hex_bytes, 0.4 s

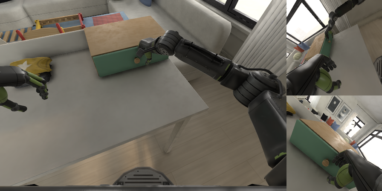R 5 425 540, -12 96 24, -46 -27 85, 44, tips 15 18 125, 21 77 126, 4 76 125, -12 75 122, -29 78 110. L -313 316 211, 1 100 0, -65 0 -76, 42, tips 15 -19 124, 21 -75 125, 4 -75 126, -13 -76 122, -28 -77 109. Base. Head 0 54. Camera 1378, 0 81 59, 100 0 0

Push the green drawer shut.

81958969382C8007ED32F80080080080081980280A7D38187FF8537FA81E8247F47EB7F2809800800800904800800800800800800800800800800800800800800800804801802800800
